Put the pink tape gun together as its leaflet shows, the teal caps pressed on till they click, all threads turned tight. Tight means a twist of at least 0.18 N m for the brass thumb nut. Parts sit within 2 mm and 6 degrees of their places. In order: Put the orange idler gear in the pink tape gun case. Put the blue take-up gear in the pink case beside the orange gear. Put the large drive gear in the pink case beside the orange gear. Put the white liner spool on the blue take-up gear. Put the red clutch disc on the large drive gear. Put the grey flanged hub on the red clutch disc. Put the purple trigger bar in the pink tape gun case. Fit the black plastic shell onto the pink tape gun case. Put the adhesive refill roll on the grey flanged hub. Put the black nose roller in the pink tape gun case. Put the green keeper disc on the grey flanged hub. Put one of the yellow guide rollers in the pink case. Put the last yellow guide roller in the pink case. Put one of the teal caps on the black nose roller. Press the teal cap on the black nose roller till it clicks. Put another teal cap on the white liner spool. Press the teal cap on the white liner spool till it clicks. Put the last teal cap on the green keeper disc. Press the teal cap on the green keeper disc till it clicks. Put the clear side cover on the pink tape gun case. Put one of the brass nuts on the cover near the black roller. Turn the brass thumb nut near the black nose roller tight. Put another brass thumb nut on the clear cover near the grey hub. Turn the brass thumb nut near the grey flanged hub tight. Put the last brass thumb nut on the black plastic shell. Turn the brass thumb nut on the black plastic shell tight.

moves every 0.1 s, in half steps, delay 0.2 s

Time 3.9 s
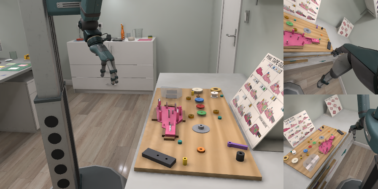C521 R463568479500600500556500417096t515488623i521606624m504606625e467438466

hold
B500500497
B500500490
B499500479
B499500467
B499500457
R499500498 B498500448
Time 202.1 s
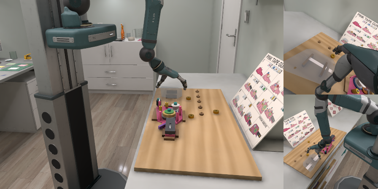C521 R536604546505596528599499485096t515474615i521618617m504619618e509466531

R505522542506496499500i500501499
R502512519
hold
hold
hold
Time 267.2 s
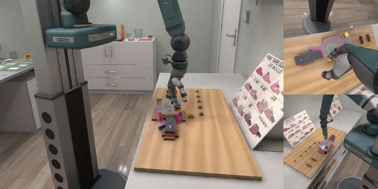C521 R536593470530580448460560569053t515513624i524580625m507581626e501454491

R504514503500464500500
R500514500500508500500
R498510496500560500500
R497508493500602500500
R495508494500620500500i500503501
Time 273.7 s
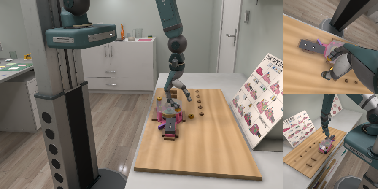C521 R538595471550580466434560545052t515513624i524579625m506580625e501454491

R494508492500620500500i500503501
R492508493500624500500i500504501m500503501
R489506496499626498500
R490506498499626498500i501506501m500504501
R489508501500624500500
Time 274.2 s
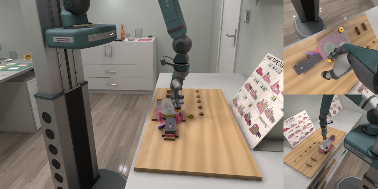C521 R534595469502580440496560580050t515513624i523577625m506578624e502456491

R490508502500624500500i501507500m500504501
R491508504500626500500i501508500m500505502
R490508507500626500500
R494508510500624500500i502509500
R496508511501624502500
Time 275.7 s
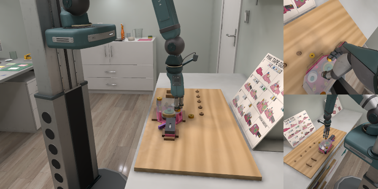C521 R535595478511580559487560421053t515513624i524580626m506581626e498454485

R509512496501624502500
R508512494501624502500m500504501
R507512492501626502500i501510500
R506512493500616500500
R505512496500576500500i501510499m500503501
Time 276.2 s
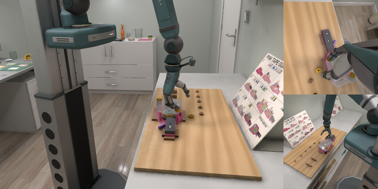C521 R538595475558580517423560478053t515513624i524580626m507581626e499454488

hold
hold
R503510501499502498500i500510500m499503501
hold
R503508501499498498500
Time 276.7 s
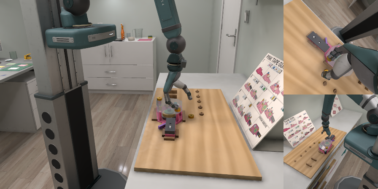C521 R539595473559581491420559513053t515513624i525580625m507581626e500454490

R502500504499474498500
R503492505499446498500m499503500
R499492507499414498500
R495496509499392498500i500504500m500498499
R494500510500380500500i500500501
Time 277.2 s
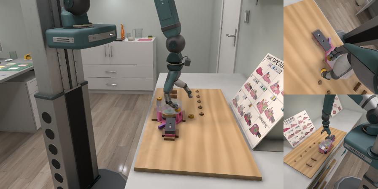C521 R539594474559580507420560491057t515513624i524587625m506583626e500453489

R494500510500378500500i500497501m501497500
R492500506500378500500i500496501
R491500504500378500500i500494500
R490500502500376500500i500495499
R489500501500376500500i500496499
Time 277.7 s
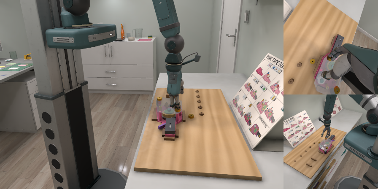C521 R536594478521580556471560426055t515513624i524586626m507580626e498453486

R489500496500378500500
R490500494500378500500
R492500493500378500500
R492500493500376500500
R496500491500376500500
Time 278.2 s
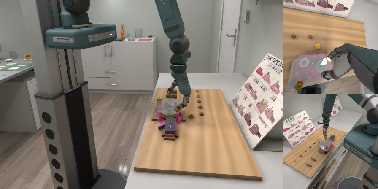C521 R531594477459580544555560442053t515513624i524581625m507580626e499455485

R498500490500378500500
R499500489500378500500
R501500488500378500500
R505500491500378500500
R507500492500378500500
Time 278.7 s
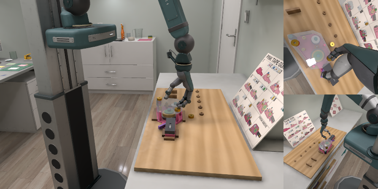C521 R529594472443580482576560524053t515513624i524581625m507580626e500456487

R508500494500378500500
R508500494500378500500
R510500498500376500500
R511500499500376500500
R510500502500378500500
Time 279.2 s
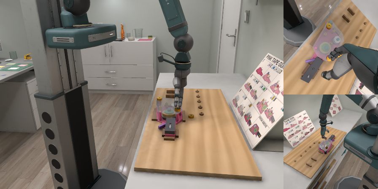C521 R533594469491580440512560579053t515513624i524581625m507580626e501455490

R509500505500382500500
R509504505500396500500
R506508504500420500500
R503512501500462500500
R500514500500508500500
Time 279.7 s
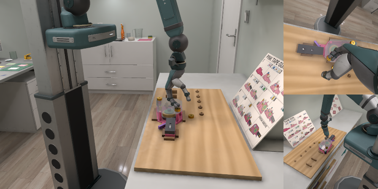C521 R538594471546580462438560551053t515513624i524581625m507580626e501454491

R496510497500560500500
R495508494500602500500
R495508494500620500500m500503500
R493506494500624500500i500504501
R489506496499626498500i500505501m499504501
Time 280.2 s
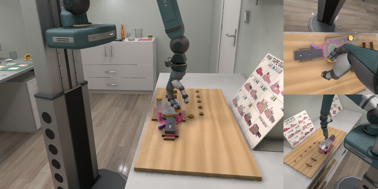C521 R536596470528580447462560571050t515513624i524577625m507578625e502456491

R490506498499626498500i500506501m499504501
R489506501500626500500m499504502
R490508502500624500500i501507501
R492508506500624500500i501507500m500505501
R493508508500626500500i501508500m500505501
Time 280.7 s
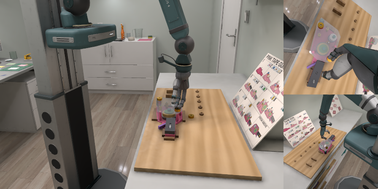C521 R531595470464580452547560564050t515513624i523577625m506579625e502458489

R495508509500626500500i501509500
R496508511500624500500m500506501
R498508510501624502500i502510500
R501508511501626502500m500506502
R504508509501626502500i502510500m500506502
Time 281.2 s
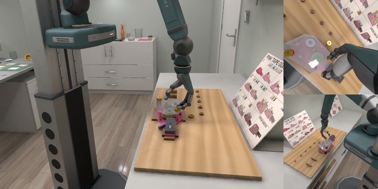C521 R529596475441580510579560486051t515513624i523578625m506579625e501458486

R506508508501626502500i502510500
R508508507501624502500i502510500
R510508506501624502500i502510500m500507501
R509510505501624502500i502510500
R510510502501624502500m501506501
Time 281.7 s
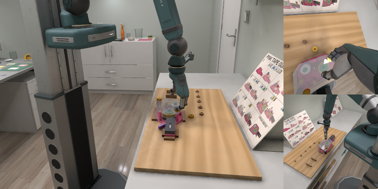C521 R533595478484580558522560423052t515513624i524579625m506580625e499456484

R511510499501626502500
R510510498501626502500i502510501
R509510496501624502500
R508510494500624500500
R506512493500624500500i501510500
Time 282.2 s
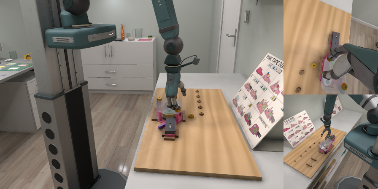C521 R537595477545580540440560447053t515513624i524580625m507581625e499454486

R503512492500616500500
R502512495500576500500
Rm499504502
Ri500511500
Rm499504501
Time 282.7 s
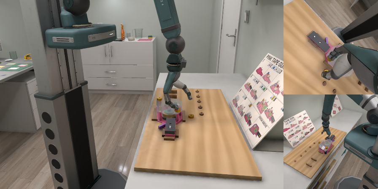C521 R539595473559580491421560512053t515513624i524580626m507581625e500454490

hold
hold
R504504503499486498500
R503494505499460498500i500511499
R500492509500426500500i500510499
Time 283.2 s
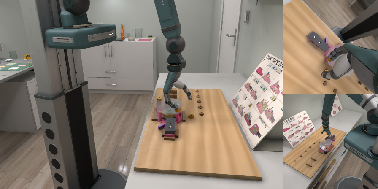C521 R539595473559580492421560511053t515513624i524580626m506581626e500454490

R498494510500398500500m500499499
R496498511500384500500i500502500m500496499
R495500513499380498500i500498500
R493502512500378500500i500493501
R488500508500376500500i500492500
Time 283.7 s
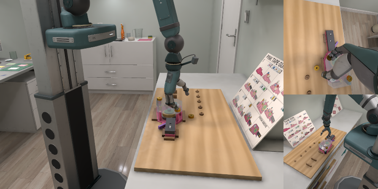C521 R538594477547580537437560451058t515513624i524590625m506582625e499453488

R486500502500376500500i500493500
R487500500500376500500
R488500497500378500500
R488500494500378500500
R488500493500378500500
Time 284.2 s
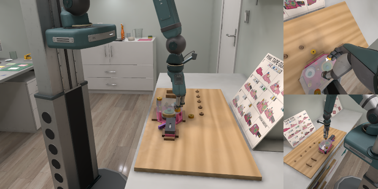C521 R533594479487580559517560422053t515513624i524581625m506581625e498454485

R490500489500378500500
R492500488500378500500
R496500486500378500500
R500500487500376500500
R502500486500376500500
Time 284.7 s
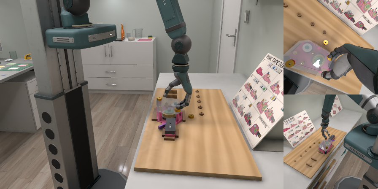C521 R528594475441580514578560481053t515513624i524581625m506581625e499455485

R505500487500378500500
R507500488500378500500
R511500490500378500500
R513500494500378500500
R514500498500378500500
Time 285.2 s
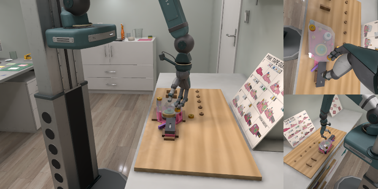C521 R530594469462580453550560562053t515513624i524581625m506581625e501456488

R513500500500376500500
R512500503500376500500
R513500505500378500500
R512502506500390500500
R508504507500408500500
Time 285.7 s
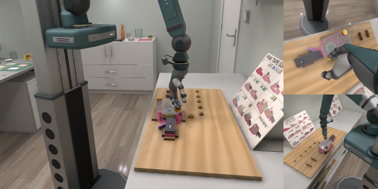C521 R536594469526580445466560572053t515513624i524581625m506581625e501455491

R504510505500446500500
R500514500500488500500
R498512496500538500500
R494508492500580500500
R491508491500604500500
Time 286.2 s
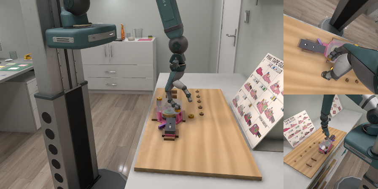C521 R538596471548580464436560548052t515513624i524579625m506579625e501455491

R489506492500614500500i500503501m501502501
R488506494500614500500i501504501m501503501
R487506495499614498500i501505501
R486506498499614498500i501506500m501504501
R485506501500614500500
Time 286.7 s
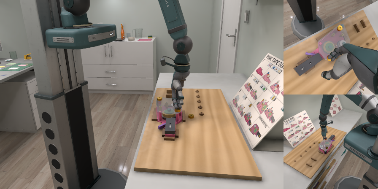C521 R534596469499580440500560580050t515513624i523577625m506578625e502457490

R486506504501614502500i501507500
R486506507501614502500m500504502
R489506510500614500500i501507501
R490508511500614500500i501507501
R493508514501614502500i501508501m500504501
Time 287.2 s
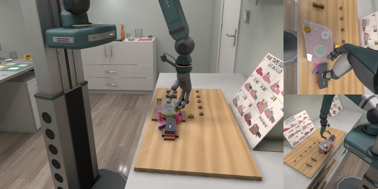C521 R530596471449580469569560541051t515513624i523579625m507579625e501458487

R495508513501614502500m500505501
R498510514501606502500i502509500
R498514514501592502500
R500518513501584502500
R500520513502580504500i502510500
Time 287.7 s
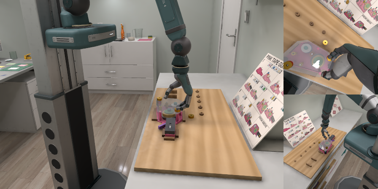C521 R529596476447581525573559466051t515513624i523578626m506580625e500457485

R500522513502582504500i503512500
R502524514503586505500m501507502
R505524515504590505500i503514500
R505524515504596505500i503515500m501509503
R507524514504600505500i503517500m501510504
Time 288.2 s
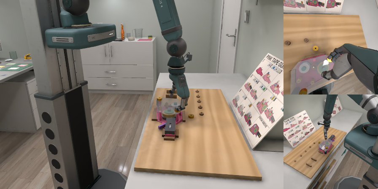C521 R532596478479581555531559425048t515513624i523576625m506577623e499456484

R510524511504600505500i504518500m500511504
R508524512502576504500i504519500m500512504
R505524511502538504500i504520500m500513504
R502524510i504520500m499514505
Ri504521500m499514505
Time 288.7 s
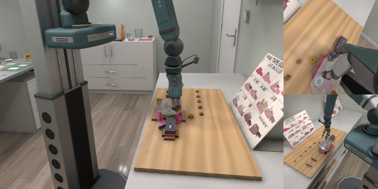C521 R536596478523580556472560425048t515513624i523576624m507577623e499455485

Ri504522500m499515505
R502526510501512502500i504522500m499516505
R504526509501526502500i504523499
R503528507500536500500m498517504
R505528506500538500500i504523499
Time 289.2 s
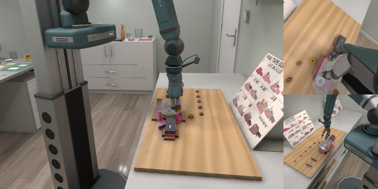C521 R536596478526580555467560427050t515513624i523577625m507578625e499455486

R504526509501530502500m498518503
R502524510i505524499
R502520508i505524498
R501516506m499517502
R500512504
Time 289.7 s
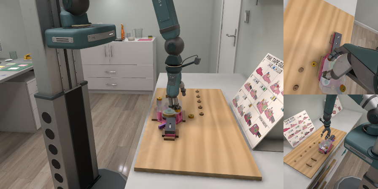C521 R537595478536580548452560436052t515513624i524579626m506580626e499455486

R499506503i503522497m500515501
R498506501
Ri502517498m500511500
Ri502515498m500509499
R495510498500502500500i501513499m500508499
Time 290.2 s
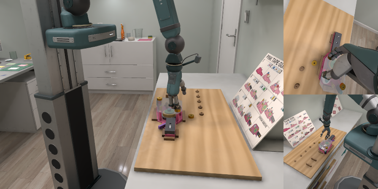C521 R538594479536580548452560436058t515513624i525587625m506585627e499454487

Ri501512499m501506499
Ri501511499m501505500
R497510499i500510499m501503500
Ri500509499m501502500
Ri499508500m501501500
Ri499508500m501500500
R498504501500496500500t500509500i499494501m500492500
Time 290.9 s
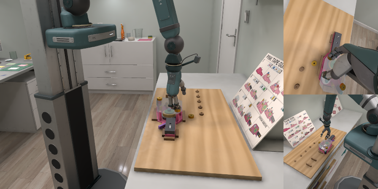C521 R538595479537580548452560437058t515513624i525585625m506586626e499453487

R500494504501482502500t500510500i499489500m500488500
R505488506501460502500t500505500m500488500
R515490508500434500500t500503500i499494499m500494499
R519498511500414500500t500499500
R519502513500404500500t500505499i500497499m500498499
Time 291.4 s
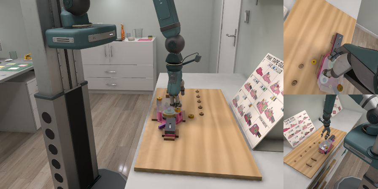C521 R538593479529580553461560430040t515521624i524576626m507575626e499453487

R519502513500400500500t500499500i500499500m500499500
R519500511500400500500t500506499i500497500m500497500
R520502510500400500500t500500501i500501500m500500501
R521502508500398500500t501507499i500498500m500497499
R521502508500398500500t500501500i500499500m500499500
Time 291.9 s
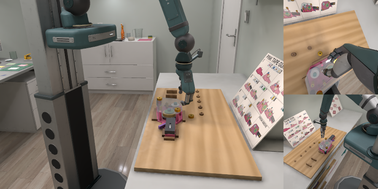C521 R541593483479580557527560425035t515522624i524572625m507572625e501456489

R522502509500396500500t500499500m500499500
R522502509499396498500m500501501
R520504508500396500500
R519508507500396500500
R512518507500396500500t500499500
